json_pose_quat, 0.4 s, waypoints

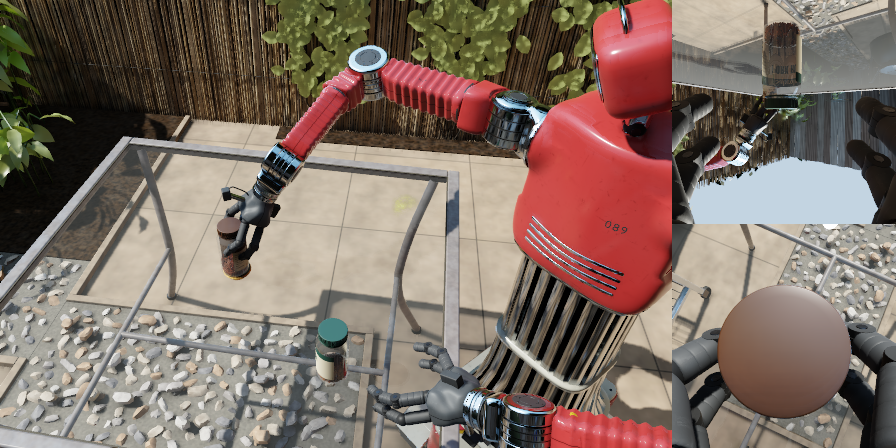R 584 -548 784, 52 -19 -84, -34 -94 0, 50, tips 19 -32 146, 18 34 146, -18 33 146, -18 -34 146. L 553 -16 857, 13 -89 -45, 99 14 0, 103, tips 19 60 146, 18 -60 146, -18 -60 146, -18 60 146. Camera 978 339 1674, -46 -59 -66, -79 61 1
{"right": {"position": [0.584, -0.548, 0.784], "rotation": [0.049, 0.944, -0.164, 0.282], "gripper": 0.050, "thumb": [0.019, -0.032, 0.146], "index": [0.018, 0.034, 0.146], "middle": [-0.018, 0.033, 0.146], "ring": [-0.018, -0.034, 0.146]}, "left": {"position": [0.553, -0.016, 0.857], "rotation": [0.398, 0.559, 0.641, -0.343], "gripper": 0.103, "thumb": [0.019, 0.060, 0.146], "index": [0.018, -0.060, 0.146], "middle": [-0.018, -0.060, 0.146], "ring": [-0.018, 0.060, 0.146]}}

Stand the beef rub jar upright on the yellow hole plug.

{"right": {"rotation": [0.051, 0.944, -0.168, 0.281], "gripper": 0.052, "thumb": [0.019, -0.033, 0.146], "index": [0.018, 0.035, 0.146], "middle": [-0.018, 0.035, 0.146], "ring": [-0.018, -0.036, 0.146]}, "left": {"position": [0.553, -0.016, 0.858], "gripper": 0.104, "thumb": [0.019, 0.061, 0.146], "index": [0.018, -0.061, 0.146]}}
